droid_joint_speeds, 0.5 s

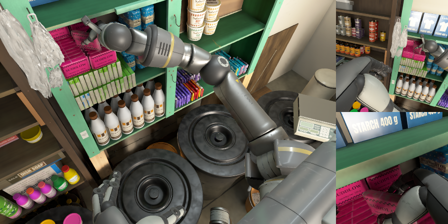R joints 132 47 -92 66 -136 77 -58, 783 -446 1334, 82 -1 -58, 2 -100 5, 40, tips 12 13 105, 17 66 105, 3 66 105, -10 66 102, -23 67 92. L joints 127 37 -39 101 -77 89 -97, 448 47 1462, -15 -74 -66, -97 23 -5, 81, tips 13 10 103, 18 -89 104, 3 -89 105, -11 -90 102, -24 -88 86. Torso joints 214. Camera 405 136 1772, 10 -60 -79, -98 -19 2

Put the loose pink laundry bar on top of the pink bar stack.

[0.10, 0.28, 0.03, 0.59, 0.00, 0.31, 0.13, 0.50, 0.000, 0.000, 0.000, 0.000, 0.000, 0.000, 0.000, 0.000, 0.000, 0.000, 0.000, 0.000, 0.000, 0.000, 0.000, 0.00, 0.00, 0.00, 0.00, 0.00, 0.00, 0.00, 0.00, 0.000, 0.000, 0.000, 0.000, 0.000, 0.000, 0.000, 0.000, 0.000, 0.000, 0.000, 0.000, 0.000, 0.000, 0.000, 0.000]
